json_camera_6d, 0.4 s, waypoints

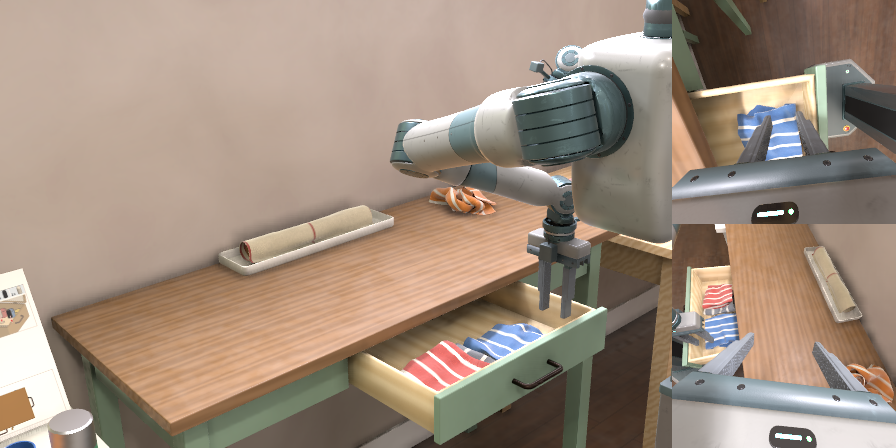R 422 -176 1943, -57 82 9, -31 -31 90, 110. L 478 183 1741, 4 94 34, 63 24 -74, 45. Base. Camera 1622, -4 -94 -34
{"right": {"position": [0.422, -0.176, 1.943], "rotation": [-0.760, -0.483, -0.435, -0.315, -0.312, 0.896], "gripper": 0.110}, "left": {"position": [0.478, 0.183, 1.741], "rotation": [0.774, -0.244, 0.584, 0.631, 0.236, -0.739], "gripper": 0.045}, "base": [0.000, 0.000, 0.000]}

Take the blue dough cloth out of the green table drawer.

{"right": {"position": [0.420, -0.176, 1.941], "rotation": [-0.750, -0.490, -0.444, -0.326, -0.311, 0.893], "gripper": 0.110}, "left": {"position": [0.480, 0.192, 1.744], "rotation": [0.774, -0.247, 0.583, 0.632, 0.241, -0.737], "gripper": 0.045}, "base": [0.000, 0.000, 0.000]}
